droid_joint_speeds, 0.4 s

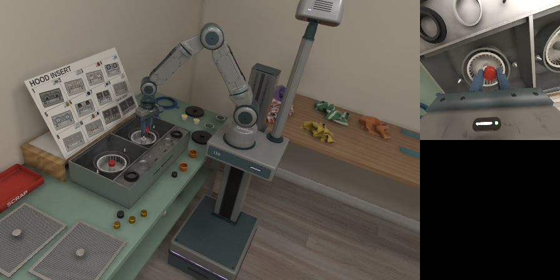R joints 77 30 14 114 -10 38 -134, 251 -417 977, 1 1 -100, 98 -21 1, 29. Torso joints 591. Base. Camera 1362 277 1834, -79 -26 -56, -41 90 16

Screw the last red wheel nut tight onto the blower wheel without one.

[0.05, 0.25, -0.07, -0.08, -0.09, -0.18, -0.08, 1.00, 0.000, 0.000, 0.000, 0.000]
